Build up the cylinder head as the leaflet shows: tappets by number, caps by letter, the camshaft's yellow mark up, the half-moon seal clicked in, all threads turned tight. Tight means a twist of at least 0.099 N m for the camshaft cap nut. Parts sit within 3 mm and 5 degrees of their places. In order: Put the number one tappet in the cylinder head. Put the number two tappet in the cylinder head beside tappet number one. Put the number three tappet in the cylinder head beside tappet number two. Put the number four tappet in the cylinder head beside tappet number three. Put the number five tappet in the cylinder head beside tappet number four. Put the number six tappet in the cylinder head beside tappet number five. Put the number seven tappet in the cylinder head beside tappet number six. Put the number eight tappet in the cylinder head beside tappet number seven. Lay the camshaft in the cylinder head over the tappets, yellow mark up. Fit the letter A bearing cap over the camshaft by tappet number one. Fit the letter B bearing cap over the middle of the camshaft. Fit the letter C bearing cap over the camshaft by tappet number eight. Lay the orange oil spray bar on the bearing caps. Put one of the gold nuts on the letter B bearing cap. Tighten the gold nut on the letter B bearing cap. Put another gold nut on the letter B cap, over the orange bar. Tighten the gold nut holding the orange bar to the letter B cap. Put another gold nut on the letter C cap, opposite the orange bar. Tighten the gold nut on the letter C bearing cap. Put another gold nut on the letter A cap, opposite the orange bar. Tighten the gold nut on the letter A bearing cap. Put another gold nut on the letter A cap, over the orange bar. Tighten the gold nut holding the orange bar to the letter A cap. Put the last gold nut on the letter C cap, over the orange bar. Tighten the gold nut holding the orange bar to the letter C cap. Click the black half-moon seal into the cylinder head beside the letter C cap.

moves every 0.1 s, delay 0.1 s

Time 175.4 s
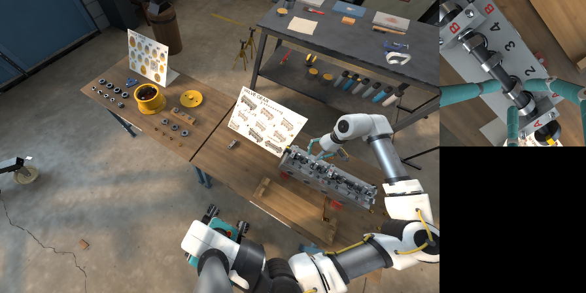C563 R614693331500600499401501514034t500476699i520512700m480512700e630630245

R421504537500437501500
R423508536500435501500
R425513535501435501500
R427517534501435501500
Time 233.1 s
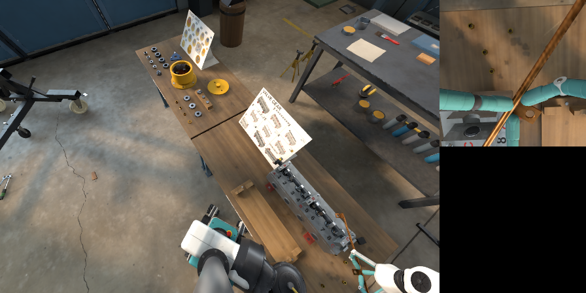C563 R633700215504600495400504500013t500494666i515508667m486508667e598640137

R486498578503480501500
R486498578503480501500
R486498578502480500500
R486498578502481500500
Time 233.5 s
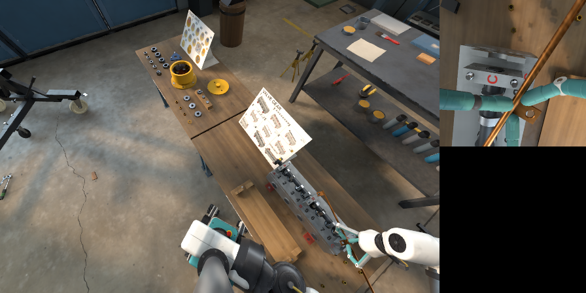C563 R629700241504600498403503478013t500494666i515508667m486508667e618645156

R486498578502482499500
R486498577502483500500
R486498575502485499500e524513576
R487499570502488499500e517511568
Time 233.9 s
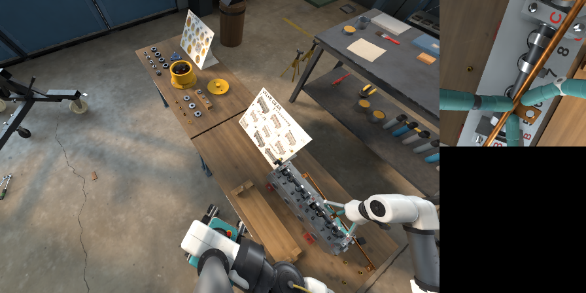C563 R625700266504600501409504458013t500494666i515508667m486508667e633652182

R489503556502491499500
R491507539
R495507521
hold
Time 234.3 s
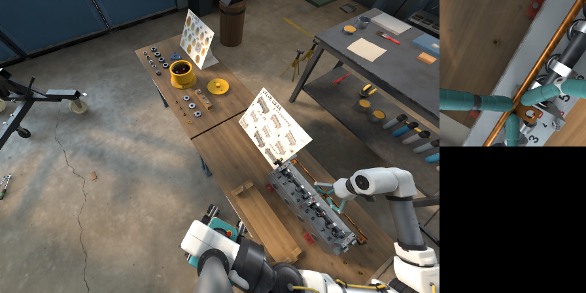C563 R622701285504600502415504447013t500494666i515508667m486508667e638655202

R498500502
hold
hold
hold
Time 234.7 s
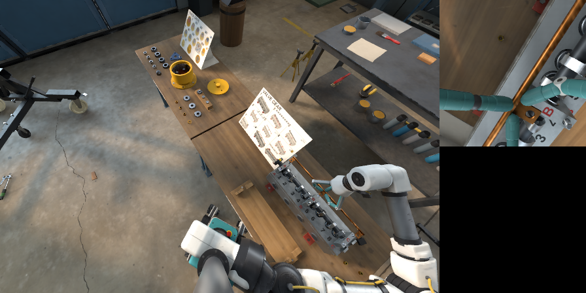C563 R622702288504600503415505447013t500494666i515508667m486508667e638655204

hold
hold
R498498498
hold
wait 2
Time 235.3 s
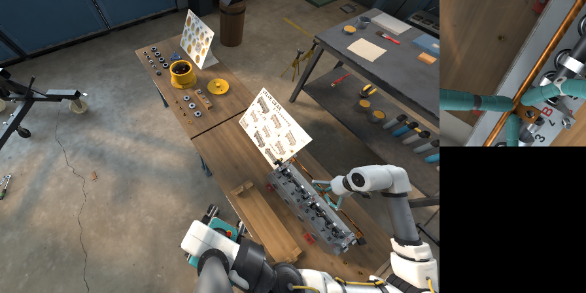C563 R622702288504600503415505447013t500494666i515508667m486508667e638655203

hold
R498499499501500499500
R499501499502500498500
R499504499503500496500
R500505499503500495500
R499505500503500496500
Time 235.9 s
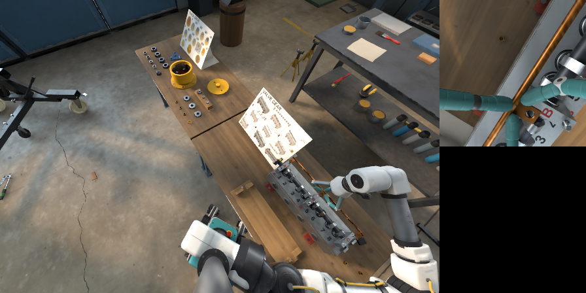C563 R622703288506600505415507447013t500494666i515508667m486508667e638655202

R499504500
R498504500
R499504500
R499503500
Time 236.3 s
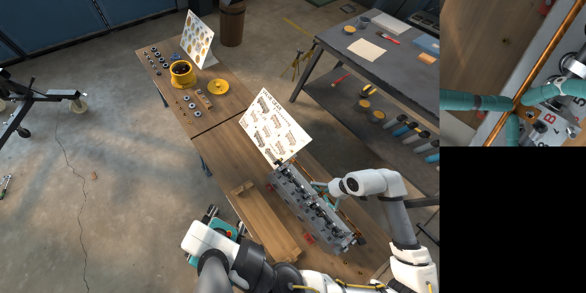C563 R623705288509599507416512447013t500494666i515508667m486508667e638656200

R499503499
R498503499
R498503499
R498503500
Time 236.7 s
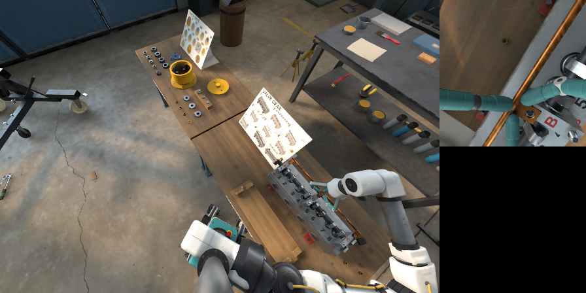C563 R623706288509599507416512447013t500494666i515508667m486508667e637656200

R498503500
R498503500
hold
hold
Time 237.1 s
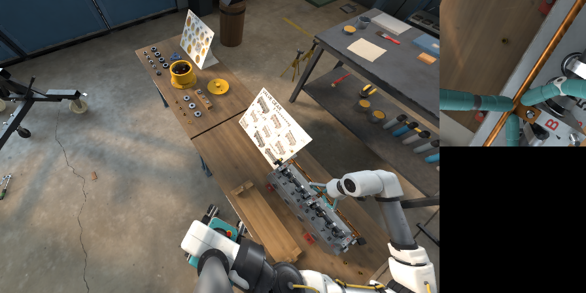C563 R623708288509599507416512447013t500494666i515508667m486508667e637656200

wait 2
Rt500503499i482494489m518494489
Rt500499500i499500500m501500500
Ri501500500m499500500
Rt500498500i501501500m499501500
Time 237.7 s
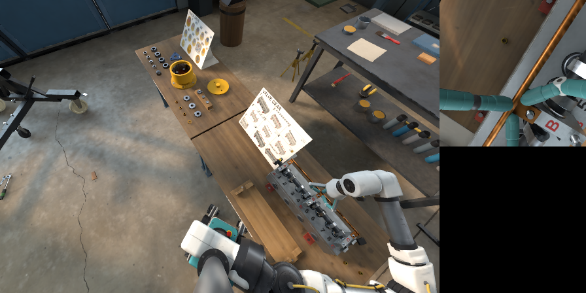C563 R623708288509599507416512447013t500493666i515508667m486508668e637656200

Rt500498500i502501500m498501500
Rt500490501i505503500m495503500
Rt500486501i508505500m492505500
Rt500488501i506504500m494503500
